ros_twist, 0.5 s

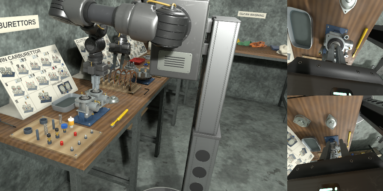R 379 -204 1049, 0 34 -94, -100 0 0, 28. L 431 -29 987, 0 0 -100, -99 14 0, 7. Base. Camera -20 986 1428, 18 -90 -40, -97 -23 6

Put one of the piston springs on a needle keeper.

right_twist: {linear: {x: 0.000, y: 0.000, z: 0.000}, angular: {x: 0.00, y: 0.00, z: 0.00}}
right_gripper: {position: 0.028}
left_twist: {linear: {x: 0.001, y: 0.003, z: 0.005}, angular: {x: 0.00, y: 0.00, z: 0.00}}
left_gripper: {position: 0.026}
cmd_vel: {linear: {x: 0.000, y: 0.000}, angular: {z: 0.000}}
